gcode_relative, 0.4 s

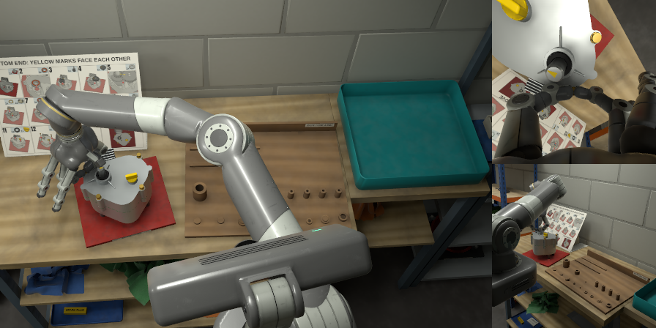R 623 434 159, 0 0 -100, -60 80 0, 0, tips 0 -13 156, 30 116 164, 0 10 159, -30 116 164. Base. Camera -229 240 1441, 52 -15 -84, -21 -98 4

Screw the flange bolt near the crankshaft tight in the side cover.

G91 G1 X0.0 Y-0.1 Z10.2 A0.2 B0.1 C2.6 S7.2
M100 (thumb) 0.0 -5.7 0.3
M100 (middle) 0.0 5.3 0.7
